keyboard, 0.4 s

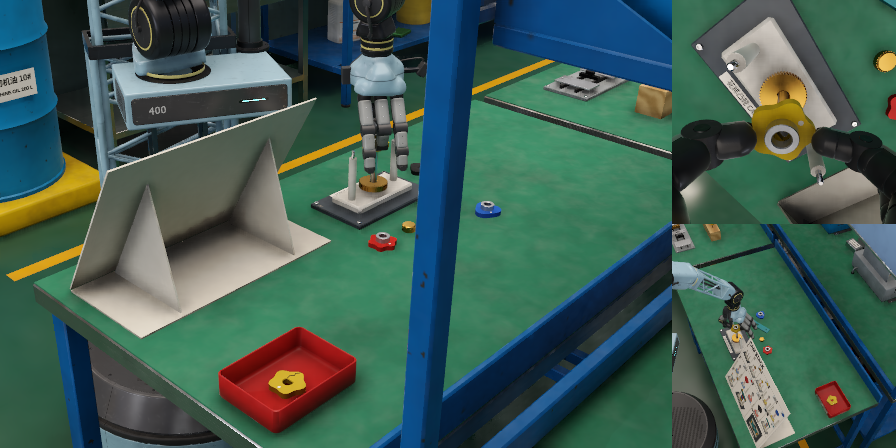R 87 661 1570, 2 100 1, 17 1 -98, 40, tips 0 -33 159, 30 95 176, 0 31 161, -30 94 176. Base. Camera 1640, 1 47 88, 100 -2 0

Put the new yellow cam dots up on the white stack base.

> f35 x15
